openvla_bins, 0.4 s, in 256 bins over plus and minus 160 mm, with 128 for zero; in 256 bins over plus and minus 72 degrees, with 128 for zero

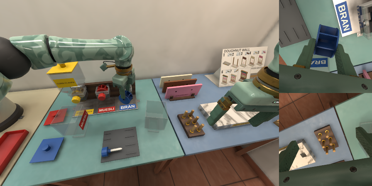R 264 79 278, 0 73 68, -100 -2 2, 110. L -69 1 488, -5 73 68, 38 -62 69, 38. Base. Camera 1309, 0 -73 -68

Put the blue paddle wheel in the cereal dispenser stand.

128 128 128 128 128 128 255 118 67 166 129 95 100 75 128 128 128
